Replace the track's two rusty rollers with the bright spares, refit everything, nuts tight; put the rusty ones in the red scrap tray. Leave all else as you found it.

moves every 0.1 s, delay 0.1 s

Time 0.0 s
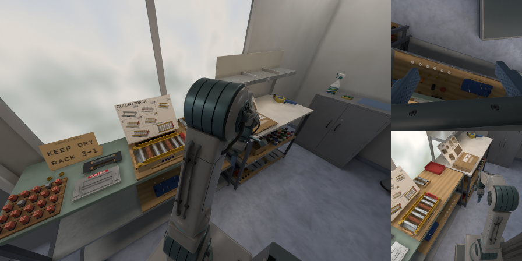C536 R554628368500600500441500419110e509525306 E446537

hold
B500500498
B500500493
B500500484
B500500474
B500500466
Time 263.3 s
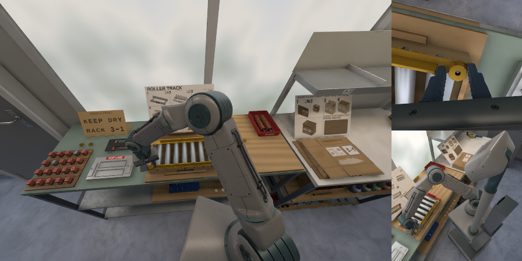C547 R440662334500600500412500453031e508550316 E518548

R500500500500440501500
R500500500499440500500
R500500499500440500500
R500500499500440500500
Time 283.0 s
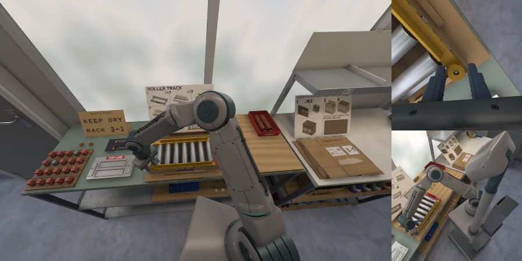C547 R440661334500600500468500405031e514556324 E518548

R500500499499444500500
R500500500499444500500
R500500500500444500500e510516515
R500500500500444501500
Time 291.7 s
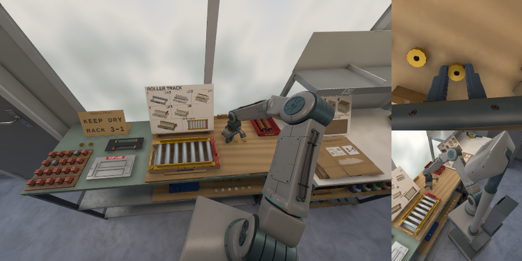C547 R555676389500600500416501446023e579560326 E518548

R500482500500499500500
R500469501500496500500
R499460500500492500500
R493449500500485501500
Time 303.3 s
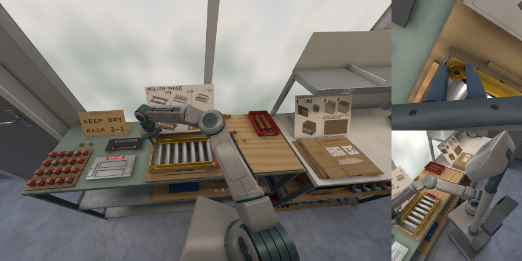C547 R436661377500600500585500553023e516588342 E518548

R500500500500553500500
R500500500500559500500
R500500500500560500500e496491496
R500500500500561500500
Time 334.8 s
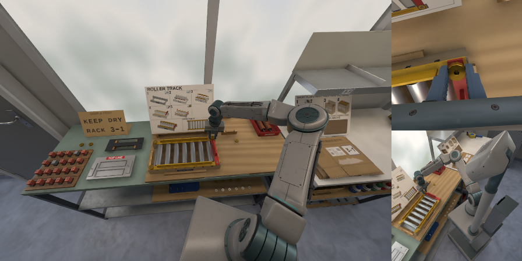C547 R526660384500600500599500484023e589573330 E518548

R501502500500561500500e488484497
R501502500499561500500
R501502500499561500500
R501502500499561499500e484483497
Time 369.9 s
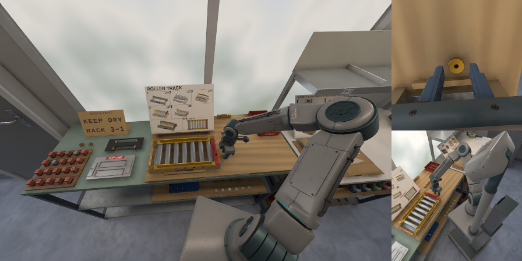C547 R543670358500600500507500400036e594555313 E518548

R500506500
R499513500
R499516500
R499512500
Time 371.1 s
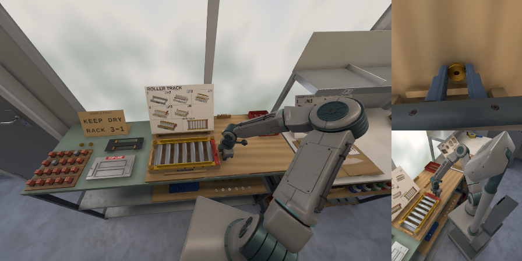C547 R543676358500600500508500400025e593558317 E518548

hold
R500492500
R501483500500498500500e504493491
R501476500500491500500e507492487
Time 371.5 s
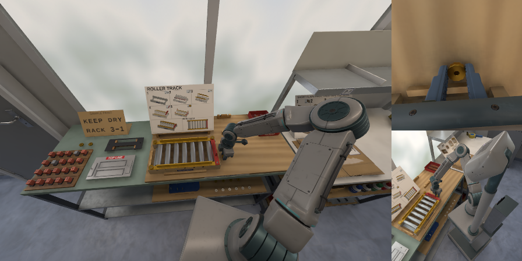C547 R543673358500600500509500400025e594557315 E518548

R501474500500482500500e509493486
R500468500500467500500e512494484
R498461499500454500500e515496482
R495458494500447500500e516498482
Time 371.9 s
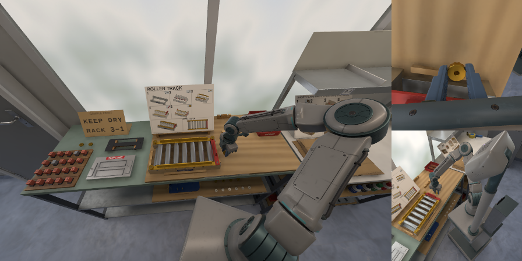C547 R543660358500600500548500412025e598555308 E518548

R490461488500444500500e515499484
R484471480500443500500e512503490
R480482475500443500500e511508496
R480491474500443500500
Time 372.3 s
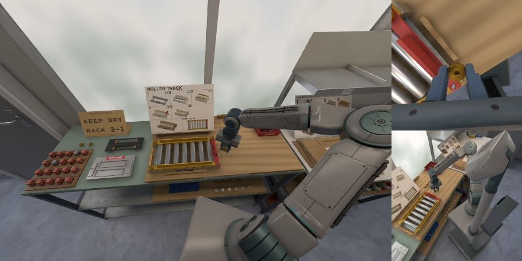C547 R538648353500600501593500462025e602554304 E518548

R482496478499443501500
R486498482499445501500
R489499487500450500500
R492499489500462500500e506515508
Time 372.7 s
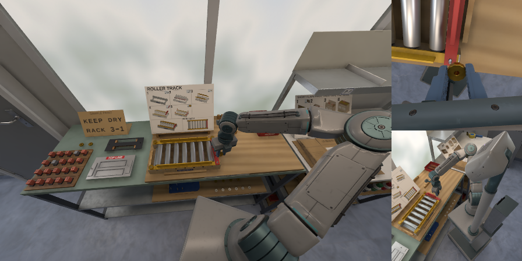C547 R531646344500600500589500545025e607561306 E518548

R493499491500475500500e504511507
R496499495500488500500
hold
hold
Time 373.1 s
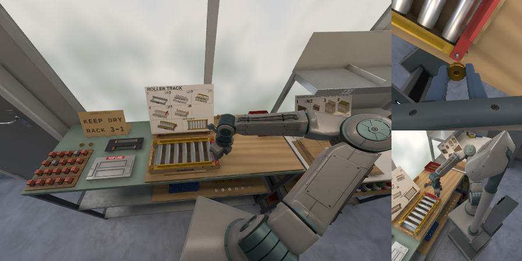C547 R529646341500600500577500564025e608564308 E518548

hold
R501508500
R501517500
R500522500
R500520500
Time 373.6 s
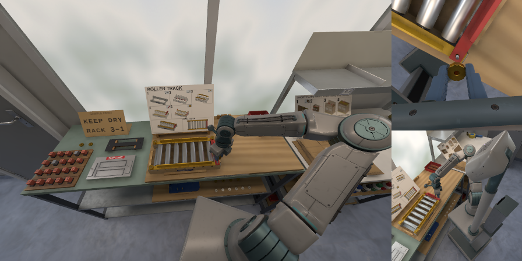C547 R530649341500600500577500564025e608566310 E518548

R500516500
R501513500
R501509500
R501507500
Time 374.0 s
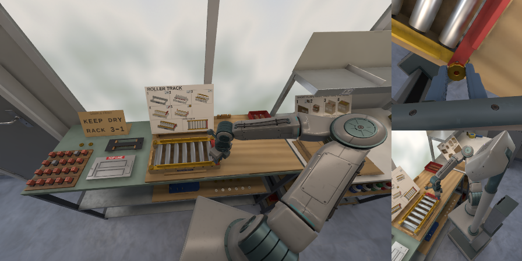C547 R530657342500600500577500564025e607568312 E518548

R500506500
R499506500
R499506500
R500505500
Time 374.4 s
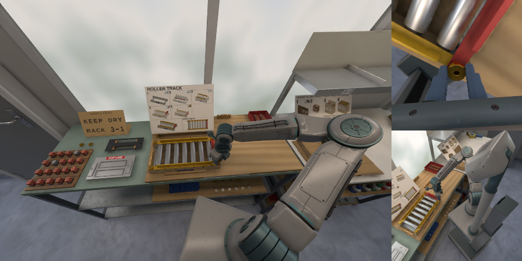C547 R530660341500600500577500564025e607570313 E518548

R500503500
hold
hold
R500502500500513500500e500501500
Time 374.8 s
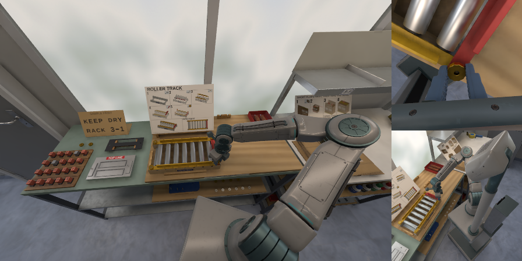C547 R530660342500600500577500564025e607570314 E518548

R500502500500528500500
R500502500499544500500
R500502500499554500500e490483497
R501502500500560500500
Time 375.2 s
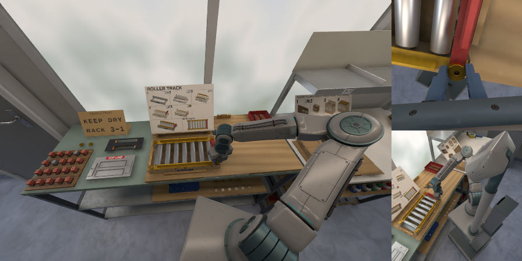C547 R530660342500600500599500517025e605565313 E518548

R501502500500561500500e487479495
R501502500500561499500
R501501500499561499500e483479496
R502501500499561499500
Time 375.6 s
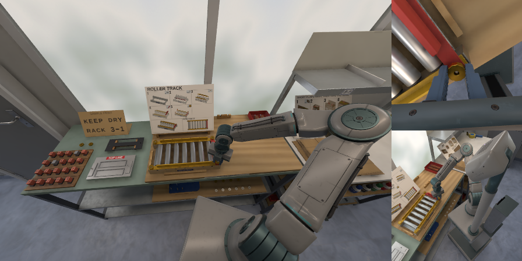C547 R529661342499600500579501438023e599557311 E518548

R502501500499561499500
R502501500499561499500e479478494
R502501500499562499500
R502501500499562499500e477480494
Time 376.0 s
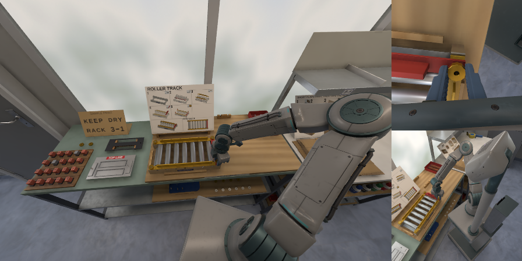C547 R529660342499600500507501400023e591548308 E518548

R502501499499561499500
R502501499499561499500
R502501499499561499500e473482494
R502501499499561499500
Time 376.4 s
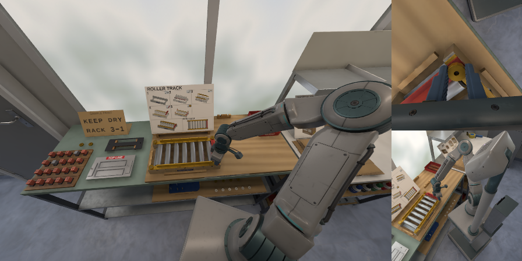C547 R529660342499600501430500428023e580540305 E518548

R502501498499561499500
R502501498499561499500e474486494
R502501498499561500500
R502501498499561500500
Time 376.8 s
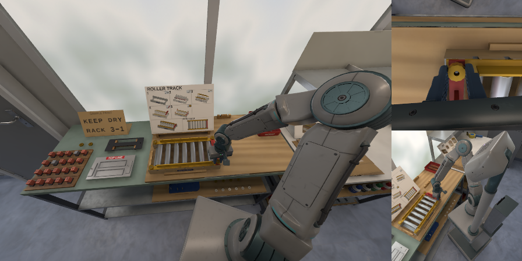C547 R530661342500600501400500493023e572535303 E518548

R502501498499561500500
R502501498499561499500e478493496
R501501498499562500500
R501501499499562500500
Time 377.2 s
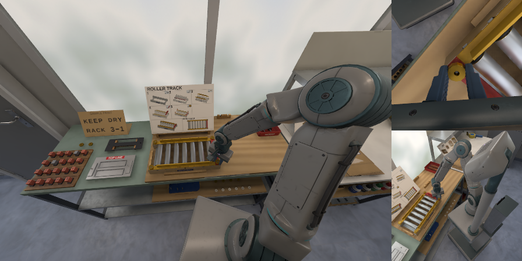C547 R530661342500600501436499577023e561531300 E518548

R501501499499560500500
R501501499499551500500
R501501499499539500500e490498499
R501501500499523500500
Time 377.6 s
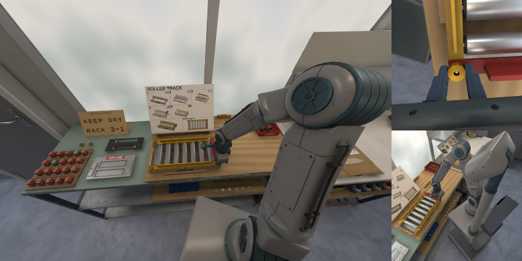C547 R530661342499600501495499600023e555529299 E518548

hold
hold
hold
R500500500500500500500
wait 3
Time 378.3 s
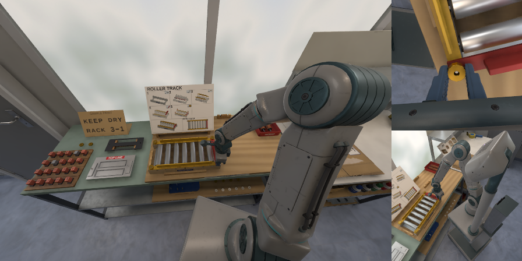C547 R530661342499600500509500600023e553529299 E518548

R500500500500498500510
R500500500500495500508
R500501500500485500500
R500500500500473500500
R500500500500458500500
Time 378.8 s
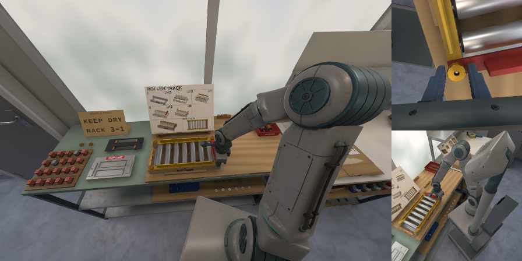C547 R530661342500600500495500600031e555529299 E518548

R500500500500447500500
R500500500500441500500e521506505
R500500500500440500500
R500499500500440500500
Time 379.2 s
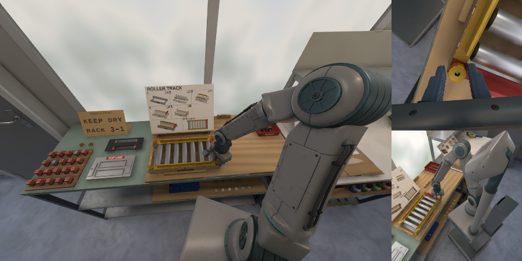C547 R530661342500600500430500571031e562531301 E518548

R500500499500440500500e524509506
R500500500500440500500
R500500500500440501500
R500500500500440501500e526513506
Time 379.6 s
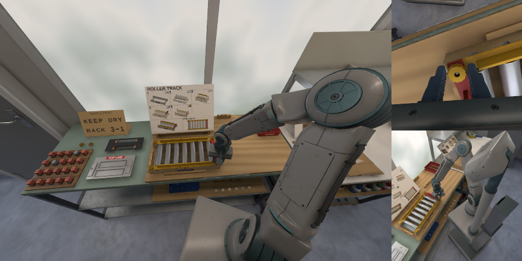C547 R530661342500600500400500496031e571535303 E518548

R500500500500440500500
R500500500500440500500e527517507
R499500500500440500500
R500500500500440501500
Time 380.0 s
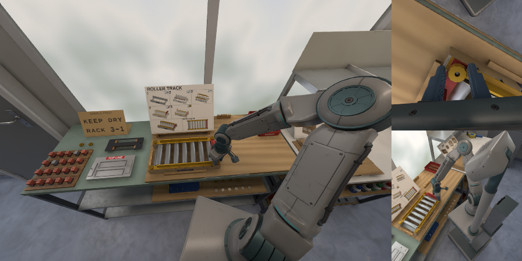C547 R530660342500600500436500423031e582541306 E518548

R500500500501440501500e527520507
R500500500501440500500
R500500499501440500500
R500500500500440500500e523524508
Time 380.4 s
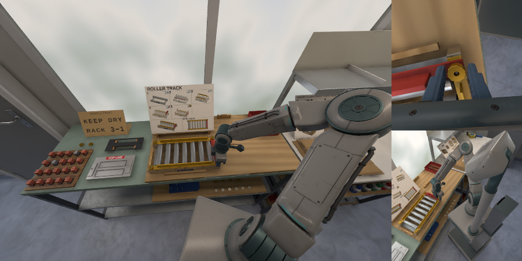C547 R529661342500600500514500401031e592549308 E518548

R500500500500440500500
R500500500500439500500
R500500499500439500500e517523506
R500500499500440500500
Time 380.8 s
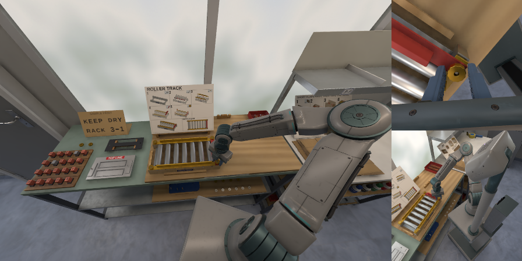C547 R529661342500600500577500436031e598556310 E518548

R501500500500440501500
R500500500500440501500e514523505
R499500500500442500500
R500500500501450500500
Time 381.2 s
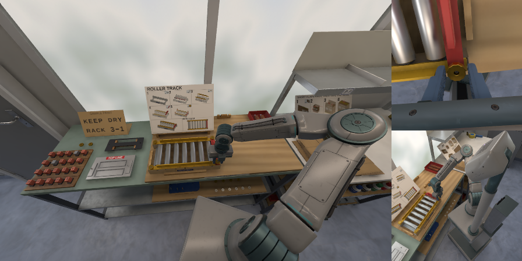C547 R530660341500600500599500514031e605565313 E518548

R500500500501462500488e507514503
R500500500500480500500
R499500500499497501500
R499500500500514500500
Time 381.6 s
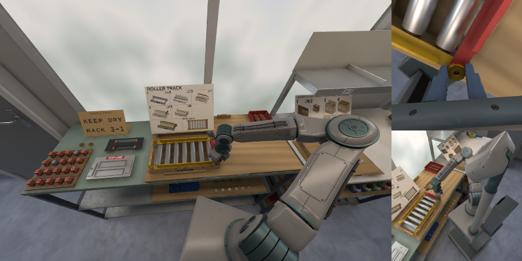C547 R529660342500600500577500563023e607571314 E518548

R499500500500527500500
R499500500500542500500
R500500500500554500500e491482496
R500500500500560500500
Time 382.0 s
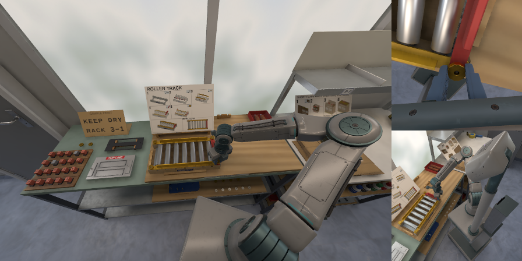C547 R529660342500600500597500525023e604565313 E518548

R500500500500560500500
R500500500500560500500e485479494
R500500500499560500500
R501500500499560500500
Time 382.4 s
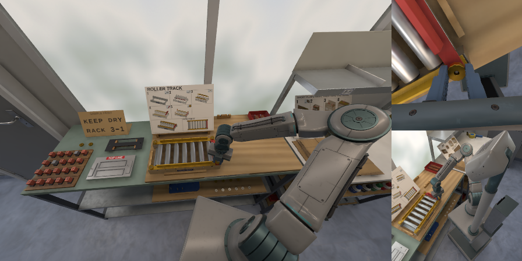C547 R529660342500600501583501445023e599557310 E518548

R501500500499561499500e480477494
R501500500499561499500
R501500500499561499500e478479494
R501500500499560499500
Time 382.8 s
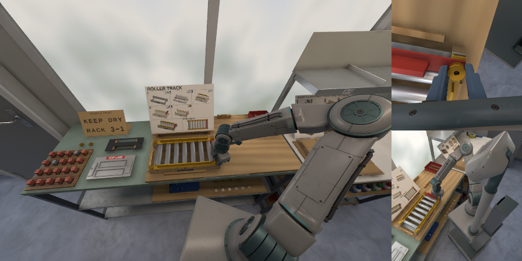C547 R529660342499600500515500401023e590548308 E518548

R501500500499560499500
R501500499499560499500e474480493
R501500499499560499500
R501500499499560499500e475484494
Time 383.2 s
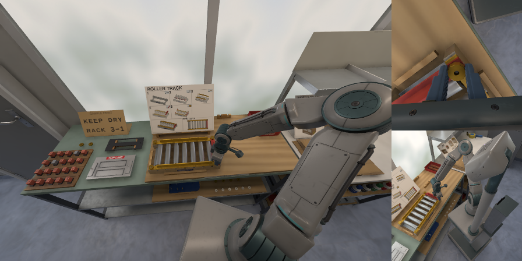C547 R529660342499600500437500423023e580540305 E518548

R501500499499561499500
R501500499499561499500
R501500499500560499500e475488494
R501500499500560499500
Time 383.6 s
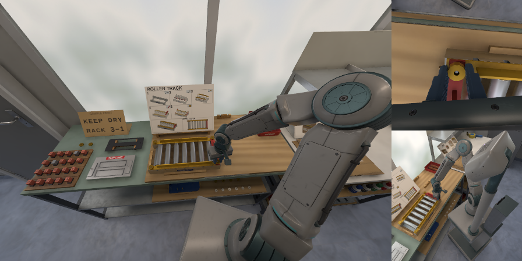C547 R529660342500600500400500495023e570534302 E518548

R501500499499560500500
R501500499499560500500
R500500499499560500500
R500500499500560499500e480494496
